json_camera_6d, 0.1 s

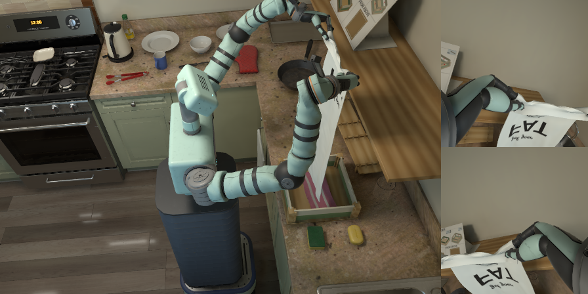R 369 -212 1108, 20 -38 90, 98 10 -18, 0, tips 13 34 105, 18 42 105, 4 40 106. L 356 -367 1241, 30 93 -22, -95 27 -15, 0, tips 14 -35 105, 19 -43 106, 5 -40 105. Base. Camera 2421, -7 -65 -76
{"right": {"position": [0.369, -0.212, 1.108], "rotation": [0.027, -0.919, -0.392, 0.979, 0.104, -0.176], "gripper": 0.000, "thumb": [0.013, 0.034, 0.105], "index": [0.018, 0.042, 0.105], "middle": [0.004, 0.040, 0.106]}, "left": {"position": [0.356, -0.367, 1.241], "rotation": [0.077, -0.252, -0.965, -0.950, 0.275, -0.147], "gripper": 0.000, "thumb": [0.014, -0.035, 0.105], "index": [0.019, -0.043, 0.106], "middle": [0.005, -0.040, 0.105]}, "base": [0.000, 0.000, 0.000]}

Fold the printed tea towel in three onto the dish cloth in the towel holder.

{"right": {"position": [0.370, -0.212, 1.108], "rotation": [0.027, -0.920, -0.391, 0.979, 0.104, -0.176], "gripper": 0.000, "thumb": [0.016, 0.061, 0.092], "index": [0.016, 0.023, 0.096], "middle": [0.004, 0.030, 0.100]}, "left": {"position": [0.356, -0.367, 1.241], "rotation": [0.077, -0.252, -0.965, -0.950, 0.274, -0.147], "gripper": 0.000, "thumb": [0.016, -0.062, 0.093], "index": [0.015, -0.025, 0.097], "middle": [0.004, -0.032, 0.101]}, "base": [0.000, 0.000, 0.000]}
